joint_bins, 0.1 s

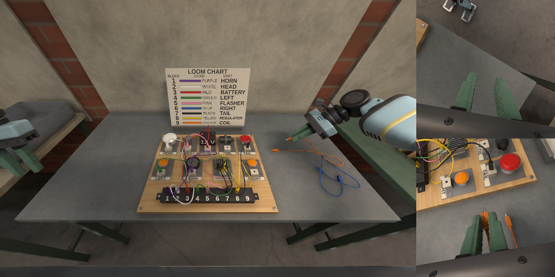R joints 106 52 -87 59 128 -80 93, 595 -355 145, 3 65 -76, 100 -3 1, 11. L joints 138 79 -106 100 107 -109 41, 385 472 233, -27 -9 -96, -30 95 -1, 28. Torso joints 431. Base. Head 0 45. Camera 182 0 544, 71 0 -70, 0 -100 0

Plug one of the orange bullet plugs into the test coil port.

145 121 120 122 121 112 123 0 128 128 128 128 128 128 128 65 128 128 128 128 128 128
